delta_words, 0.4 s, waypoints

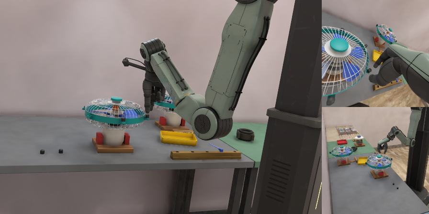R -12 273 1335, 0 100 0, 24 0 97, 16, tips 20 32 149, 20 81 150, 8 53 90, -14 48 79. Base. Camera 466, 2 20 98, 99 -12 0

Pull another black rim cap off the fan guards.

R left 7 down 27 away 9 tipaway 0 close 9t500505500i501492500m500499500r500500500 B500500500
